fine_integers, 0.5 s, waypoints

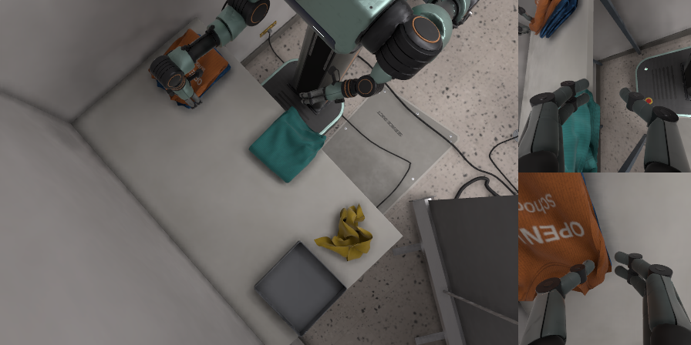R 413 -174 90, -11 7 -99, 14 99 5, 29, tips 0 -23 145, 12 22 147, -12 22 147. L 98 93 45, 49 -55 -68, -79 6 -62, 43, tips 0 31 146, 12 -30 147, -12 -30 146. Base. Camera 513 274 1322, -7 -7 -99, -74 68 0
41307,-17377,8969,-2136,-30197,-907,2858,0,-2341,14532,1152,2216,14659,-1151,2237,14664,9846,9350,4481,-17156,22418,-12393,4343,0,3066,14588,1151,-2992,14669,-1152,-2983,14648,0,0,0

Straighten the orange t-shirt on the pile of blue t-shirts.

41521,-20275,10791,-2364,-30447,-544,2815,0,-2319,14527,1151,2194,14658,-1152,2216,14664,9852,9344,4483,-17138,22413,-12388,4367,0,3097,14594,1151,-2982,14695,-1152,-3046,14727,-4,13,1
